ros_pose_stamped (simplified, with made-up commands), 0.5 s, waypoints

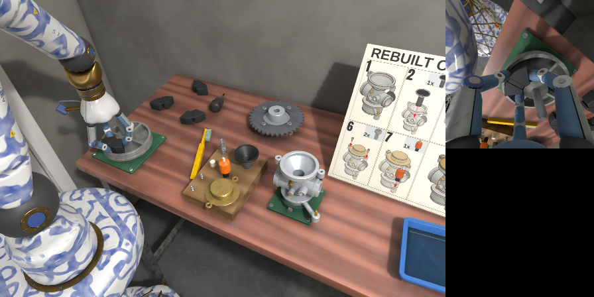R 291 196 56, -1 0 -100, 94 35 -1, 36, tips 0 -27 146, 22 11 145, -23 13 146. Base. Camera 113 -520 633, 42 58 -69, 74 -66 -10
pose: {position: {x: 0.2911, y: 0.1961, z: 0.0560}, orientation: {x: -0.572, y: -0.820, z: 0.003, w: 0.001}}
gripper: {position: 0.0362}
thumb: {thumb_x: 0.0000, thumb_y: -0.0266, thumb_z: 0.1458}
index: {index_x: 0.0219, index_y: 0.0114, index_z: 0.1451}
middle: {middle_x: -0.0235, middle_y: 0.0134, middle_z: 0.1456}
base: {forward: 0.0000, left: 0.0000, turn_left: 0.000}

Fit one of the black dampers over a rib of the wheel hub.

pose: {position: {x: 0.2912, y: 0.1964, z: 0.0597}, orientation: {x: -0.576, y: -0.818, z: 0.004, w: 0.002}}
gripper: {position: 0.0424}
thumb: {thumb_x: 0.0000, thumb_y: -0.0291, thumb_z: 0.1460}
index: {index_x: 0.0243, index_y: 0.0130, index_z: 0.1454}
middle: {middle_x: -0.0258, middle_y: 0.0152, middle_z: 0.1459}
base: {forward: -0.0003, left: -0.0006, turn_left: 0.000}
